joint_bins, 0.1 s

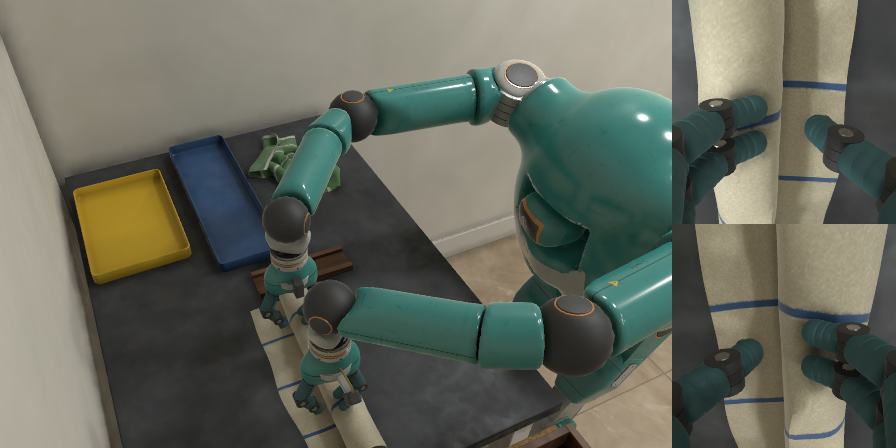R joints 107 40 -73 67 90 -89 -128, 607 -91 67, -1 0 -100, -100 3 1, 22, tips 0 -21 146, 12 18 146, -12 18 146. L joints 116 40 -91 63 -76 79 45, 618 91 65, 0 -1 -100, 100 -3 0, 22, tips 0 21 146, 12 -18 146, -12 -18 146. Torso joints 407. Base. Camera 833 576 932, -31 -67 -67, -91 42 0

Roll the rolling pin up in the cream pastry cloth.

131 129 130 129 129 125 129 46 128 128 128 128 128 128 128 128 128 131 130 129 130 129 131 129 47 128 128 128 128 128 128 128 128 128 128 128 128 128
